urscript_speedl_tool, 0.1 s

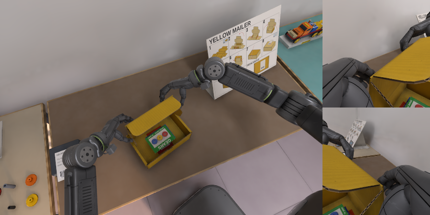R 20 611 338, -31 79 -53, -91 -10 39, 61, tips 10 2 104, 18 75 105, 3 75 105, -10 76 102, -23 77 91. L -128 612 232, 60 79 14, 11 10 -99, 61, tips 11 -2 104, 18 -75 106, 4 -76 105, -10 -76 102, -23 -76 91. Base. Camera 793, -2 89 46, 100 3 0

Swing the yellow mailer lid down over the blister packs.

speedl(in_tool([0.001, -0.072, 0.069, -0.20, 0.02, -0.11]), a=5) # right
rq_move(65) # right
set_thumb([0.010, 0.000, -0.003]) # right
set_index([0.000, 0.000, 0.000]) # right
set_middle([0.000, 0.000, 0.000]) # right
set_ring([0.000, 0.000, 0.000]) # right
set_little([0.000, 0.000, 0.000]) # right
speedl(in_tool([0.005, 0.072, 0.070, 0.17, 0.00, 0.16]), a=5) # left
rq_move(68) # left
set_thumb([0.000, 0.000, 0.000]) # left
set_index([0.000, 0.000, 0.000]) # left
set_middle([0.000, 0.000, 0.000]) # left
set_ring([0.000, 0.000, 0.000]) # left
set_little([0.000, 0.000, 0.000]) # left
set_base([0.000, 0.000, 0.00])
